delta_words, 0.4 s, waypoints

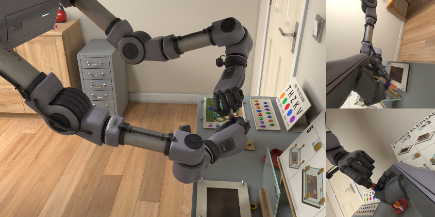R 189 519 836, 28 19 94, 90 -40 -18, 8, tips 15 34 124, 21 58 125, 5 57 125, -12 43 56, -28 40 51. L 185 498 845, 27 91 -31, 69 5 73, 6, tips 15 -31 108, 22 -60 109, 5 -44 69, -11 -40 61, -27 -37 55. Base. Camera 712, -1 49 87, 100 3 0

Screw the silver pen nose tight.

R right 0 close 8t505536482i499484493m500480488r500499500l500500500 L right 2 down 2 away 2 tipnear 15 ccw 49 tipleft 17 close 1t500500500i500500500m500500502r500500500l500500500 B501500500
